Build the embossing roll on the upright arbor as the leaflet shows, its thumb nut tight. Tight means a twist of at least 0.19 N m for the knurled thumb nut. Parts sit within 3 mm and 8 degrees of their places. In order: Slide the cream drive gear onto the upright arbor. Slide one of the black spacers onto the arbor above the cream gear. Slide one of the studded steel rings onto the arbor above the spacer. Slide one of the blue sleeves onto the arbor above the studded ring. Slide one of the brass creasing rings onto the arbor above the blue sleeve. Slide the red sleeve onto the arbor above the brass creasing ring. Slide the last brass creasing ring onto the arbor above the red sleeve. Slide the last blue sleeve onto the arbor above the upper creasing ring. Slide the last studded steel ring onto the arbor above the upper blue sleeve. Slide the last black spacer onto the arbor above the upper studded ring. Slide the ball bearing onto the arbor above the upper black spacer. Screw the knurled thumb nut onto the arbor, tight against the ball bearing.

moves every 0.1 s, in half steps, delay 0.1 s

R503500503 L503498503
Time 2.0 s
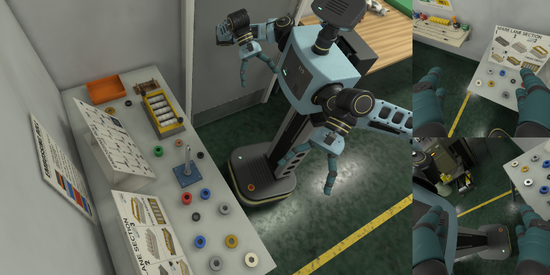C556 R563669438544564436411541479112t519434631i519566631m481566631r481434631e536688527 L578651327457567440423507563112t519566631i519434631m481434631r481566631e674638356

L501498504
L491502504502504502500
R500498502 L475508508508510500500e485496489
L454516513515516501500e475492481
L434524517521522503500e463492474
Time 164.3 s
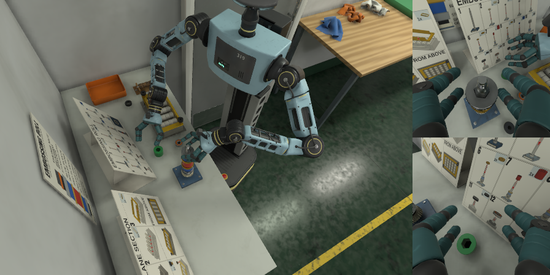C556 R450750411482556419402500521070t519457631i519543631m481543631r481457631e456714532 L497723384420559494493500600061t519539631i519461631m481462631r481535631e616706385

Lr500504500
L502498502
hold
L504496501
L518478500
L536458496e534460488
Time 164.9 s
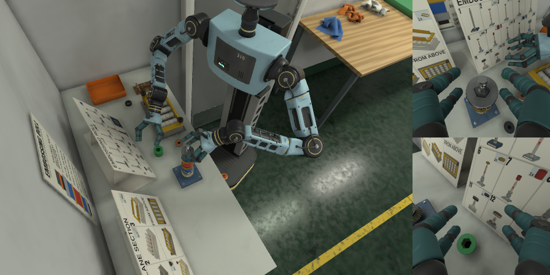C556 R450751411482556419402500521070t519457631i519543631m481543631r481457631e456714532 L498722384420559494493500600061t519539631i519461631m481461631r481539631e617705385

L548434475498500502500
L552422447
L548428415501500504500
L543446392501500504500
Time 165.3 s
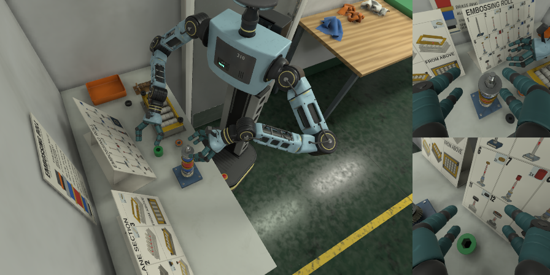C556 R450750411482556419402500521070t519457631i519543631m481543631r481457631e456714532 L506710376419558494493501600062t519539631i519461631m481461631r481539631e626693382

L538468378499500504500
L534484371499500504500
L532494370499500504500
L531498376
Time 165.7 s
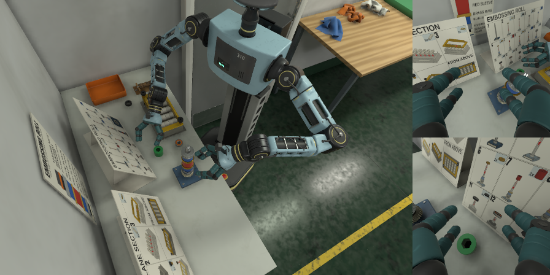C556 R450750411482556419402500521070t519457631i519543631m481543631r481457631e456714532 L512706353418556495493500600062t519539631i519461631m481461631r481539631e628688382

L528496397
L523492423
L514492456498498500500
hold
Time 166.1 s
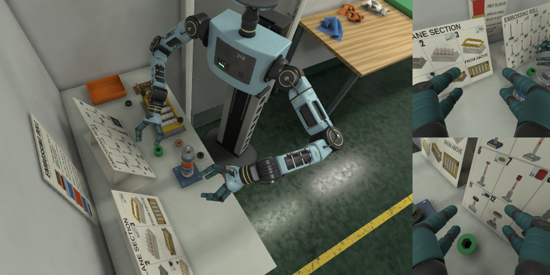C556 R450750410482556419402500521070t519457631i519543631m481543631r481457631e456714532 L517705337417556495494500600062t519539631i519461631m481461631r481539631e625690381

hold
hold
hold
hold
R500498502
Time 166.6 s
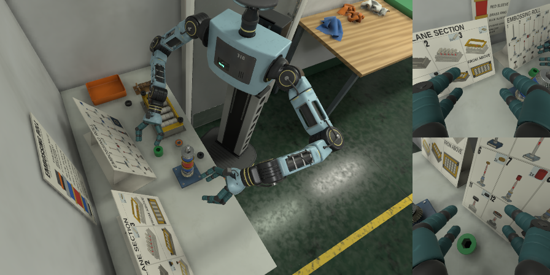C556 R450750410482556419402500521070t519457631i519543631m481543631r481457631e456714532 L517705336417556494493500600062t519539631i519461631m481461631r481539631e625690381

R500490502e498490498 L500492502e498492498
R500478502e498478498 L500478502e498478498
R500462502e498462498 L500460502e498464498
R500446502e498452498 L501446504e498454498
R500436502e498446498 L501436504e498448498
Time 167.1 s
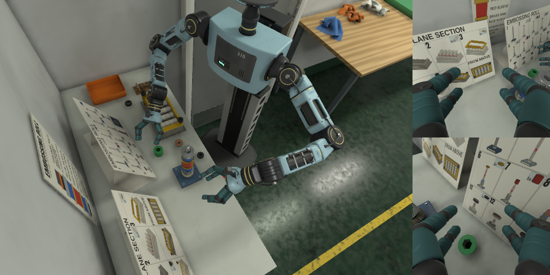C556 R450746410482556419402500521070t519457631i519543631m481543631r481457631e456709532 L517701336417556494493500600062t519539631i519461631m481461631r481539631e625684381

R500438502e498446498 L501438504e498448498
R500444502e500448498 L500442502e498450498
R500450502e500450498 L500448502e498450498
R500450502e500450498 L500448502e498452498
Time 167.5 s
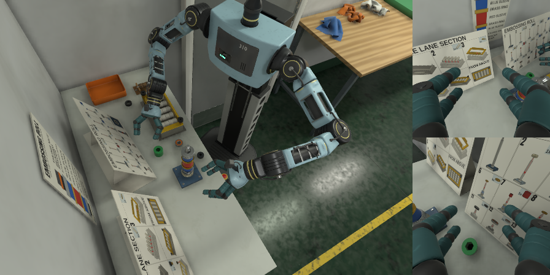C556 R450735410482556419402500521070t519457631i519543631m481543631r481457631e455699532 L517690337417556494493500600062t519539631i519461631m481461631r481539631e625675380

R500452502e500452498 L500452502e498452500
R500450502e500452498 L500450502e498452500
R500450502e500452498 L500450502e498452500
R500452502e502452500 L503452503e498454500
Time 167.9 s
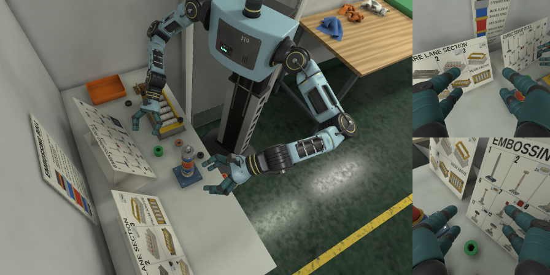C556 R450726410482556419402500521070t519457631i519543631m481543631r481457631e455690532 L517681336417556494493500600062t519539631i519461631m481461631r481539631e625666380

R500464502e504454499 L503464503e498456502
R501480504 L501480504e498472500
L500492502
hold
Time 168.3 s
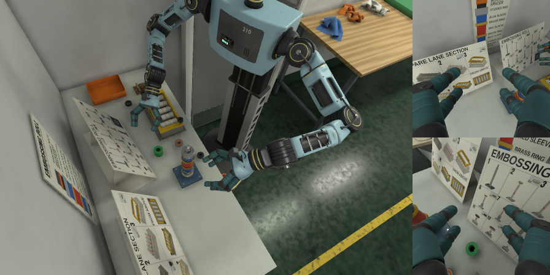C556 R450721411482556419402500521070t519457631i519543631m481543631r481457631e456684532 L517676337417556494493500600062t519539631i519461631m481461631r481539631e626660381

hold
hold
hold
Re510510500
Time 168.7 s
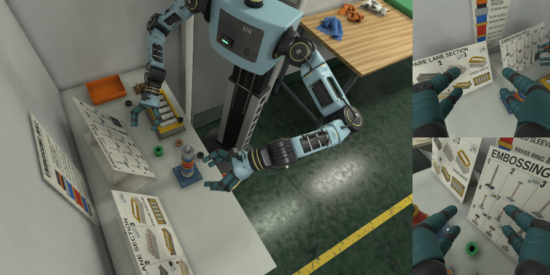C556 R450721411482556419402500521070t519457631i519543631m481543631r481457631e456684532 L517676336417556494493500600062t519539631i519461631m481461631r481539631e626660381

R502498502e535532500
Re561550498
R500498502e581562494
Re591562487
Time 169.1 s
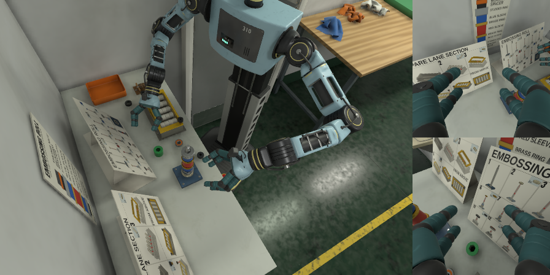C556 R451721410483556419402500521070t519457631i519543631m481543631r481457631e465692532 L517676336417556494493500600062t519539631i519461631m481461631r481539631e626660381

Re600562479
Re604556472
Re581538475
hold
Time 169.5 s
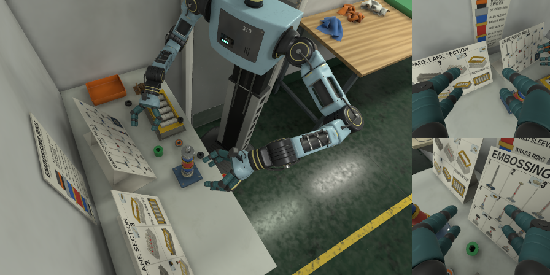C556 R451721410483556419402500521070t519457631i519543631m481543631r481457631e481701528 L517676336417556494493500600062t519539631i519461631m481461631r481539631e626660381

hold
hold
R485512522502496500500t500503500i500498500m500497500r500503500
R467528544506490499500t500506500i500495500m500494500r500505500
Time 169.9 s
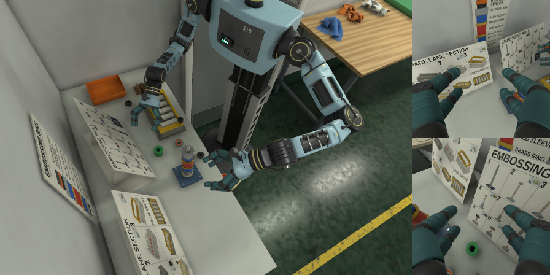C556 R450721411483556419402500521069t519457631i519543631m481542631r481457631e482701528 L517676336417556494493500600062t519539631i519461631m481461631r481539631e626660381

R448546567510484498500r500505500
R432556581512478497500t500505500i500495500m500495500r500505500
R424562591516474498500t500501500i500499500m500499500r500501500
R421562596518470500500t500507499i500490499m500490499r500510499
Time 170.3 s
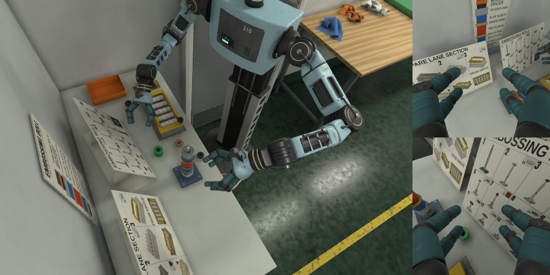C556 R440731424494562422400500508058t519463631i519538631m481537631r481463631e471692539 L517676336417555494493500600062t519539631i519461631m481461631r481539631e626660381

R424562597520468499500t500502500i500497500m500498500r500503500
R428562599520466499500t500507500i500490499m500490499r500510499e456460512
R434560599521464501500t500499501i500501501m500502501r500498501
R441560602521464503500i500502500r500498500
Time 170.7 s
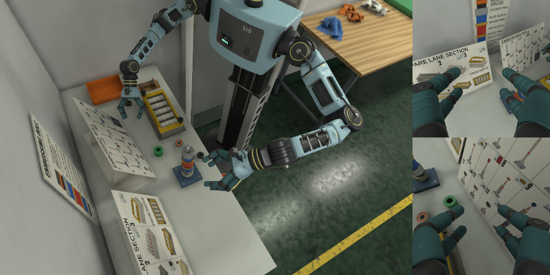C556 R427743442509571431401500487046t519468631i519531631m481530630r481469631e462684543 L517676336417556494493500600062t519539631i519461631m481461631r481539631e626660381

R446560605522464505500
R453564607520464506500r500498500
R459564610520464506500i500501500m500501500
R466564612520466506500
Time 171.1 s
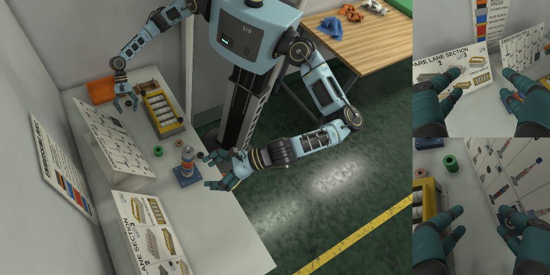C556 R417754461520579443406499466052t519466631i519534631m481534631r481466631e458682541 L517676337417556494493500600062t519539631i519461631m481461631r481539631e626660381

R473562613518470508500
R478560612516474507500
R489554595513480505500
R496544573511486504500
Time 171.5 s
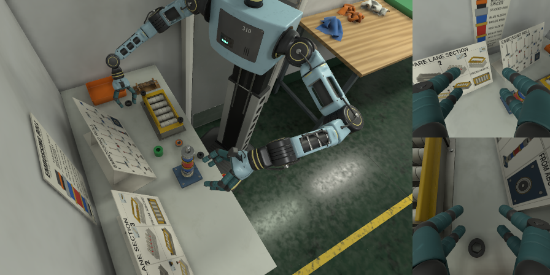C556 R413765481526585454413500451052t519466631i519534631m481534631r481466631e457682540 L517676337417556494493500600062t519539631i519461631m481461631r481539631e626660381

R502528543507492505500
hold
R503504505502498502500
hold
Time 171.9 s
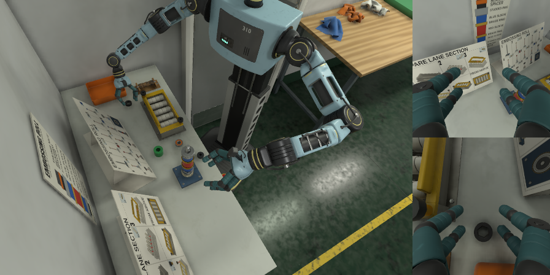C556 R413769486526586457415500448052t519466631i519534631m481534631r481466631e457682539 L517676337417556494493500600062t519539631i519461631m481461631r481539631e626660381

hold
R494512508500488500500i500499500m500499500r500501500
R487526513500478500500t500505499i500493499m500492499r500507499
R490540509500474500500t500503500i500497500m500497500r500503500
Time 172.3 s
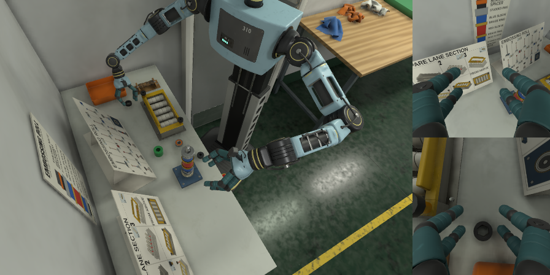C556 R412771487529586459418500442050t519467631i519533631m481533631r481467631e456683535 L517676337417556494493501600062t519539631i519461631m481461631r481539631e626660381

R497542503502480500500t500507499i500491499m500490498r500509499
R502530500502488500500t500499500i500501500m500501500r500499500
Rt500499500
Rm500505501
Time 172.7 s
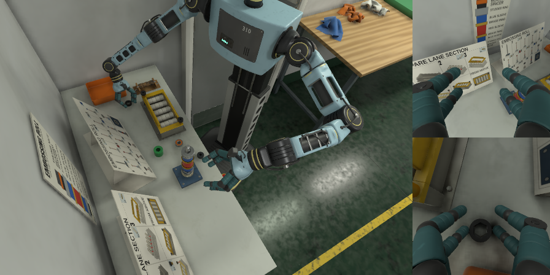C556 R411776488533586462424500435044t519469631i519530630m481527630r481471630e453684524 L517676336417556494493500600062t519539631i519461631m481461631r481539631e626660381

Rm500506501r500496501
Rm500506501
Rt500505500i500496500m500498501r500503501
Rm500497501r500504501
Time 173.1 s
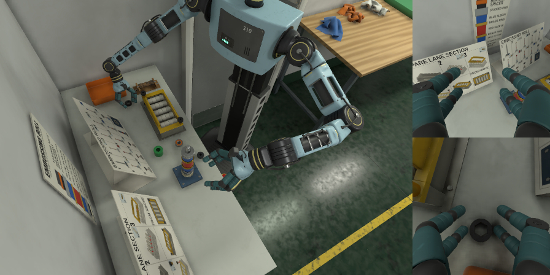C556 R411776488533587462424500435045t519470631i519531631m481528630r481470631e453684524 L517676336417556494493500600062t519539631i519461631m481461631r481539631e625660381

Rt500505500
Rt500505500i500496500m500496500r500505500
R504506501t500504500i500496500m500495500r500506499
Rt500503500i500496500
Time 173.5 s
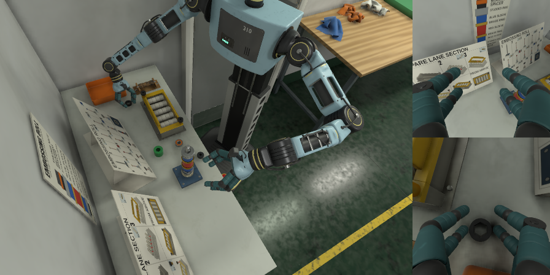C556 R411776488533587462424500435033t519477631i519526631m481527631r481471631e453684524 L517676336417556494493500600062t519539631i519461631m481461631r481539631e625660381

Rt500500501i500499501m500498500r500501500
Rt500503499i500496499m500494499r500505499
Rt500507498i500491498m500489498r500510498
Rt500510497i500486496m500484496r500515496
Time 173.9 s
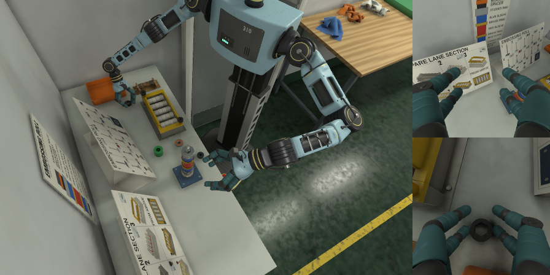C556 R411776487532587462424500435025t519480630i519521630m481525631r481475631e453684524 L517676336417556494493500600062t519539631i519461631m481461631r481539631e625660381

hold
Rt500494502i500505502m500497501r500502501
Rm500496500r500503501
Rt500493502m500496501
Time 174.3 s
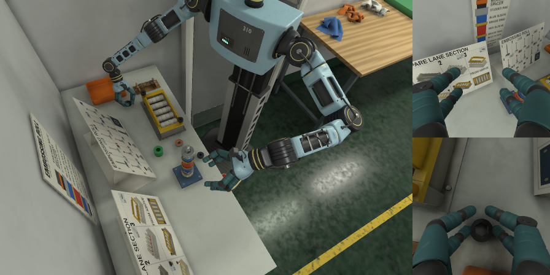C556 R411776488532587462424500435021t519480631i519518630m481525631r481476631e453684524 L517676336417556494493500600062t519539631i519461631m481461631r481539631e625660381

R505502503m500495500
R504486501500502500500m500494500r500504500
R505462497500504500500m500493499
R514434480500506500500m500492499r500506499
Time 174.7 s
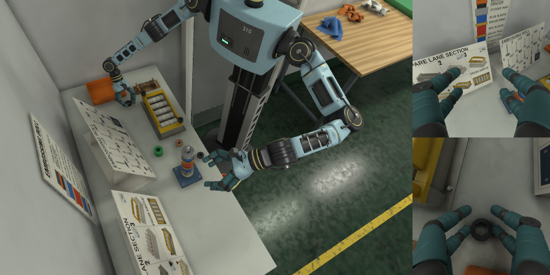C556 R411774487532587462423500436027t519478631i519522631m481525632r481475632e454684529 L516676336417556494493500600062t519539631i519461631m481461631r481539631e625660381

R528416461500510498500
R543412439498512498500m500492499r500507499
R554416422498514498500m500492498r500508498e502468553
R564426412498516498500m500491498
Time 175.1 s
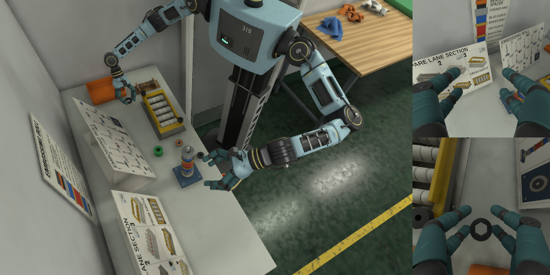C556 R417759478529587460419500441027t519478631i519522631m481524632r481475632e456679542 L517675337417556494493500600062t519539631i519461631m481461631r481539631e626660381

R567434407498516498500m500491497r500509498
R570442404498518498500r500510498
R572444403498518498500m500491497r500510497
R574446403498520498500m500490497r500511497
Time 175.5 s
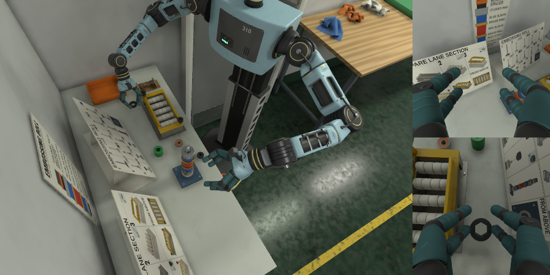C556 R428749461524587458413500450027t519478631i519522631m481524632r481475632e456677545 L517676336417556494493500600062t519539631i519461631m481461631r481539631e625660381

R574448403498520498500
R574450403498520498500r500512497
R577452404498520498500m500489497
R577452406498520498500r500513496
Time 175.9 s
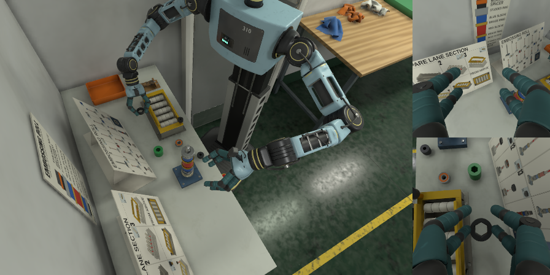C556 R441740443519587455408500461027t519478631i519522631m481524632r481475632e456680540 L517676336417556494493500600062t519539631i519461631m481461631r481539631e625660381

R578452408498522498500m500488496
R578452408498522500500
R580452410498522500500m500487496r500513496
R580450410498520500500r500514496
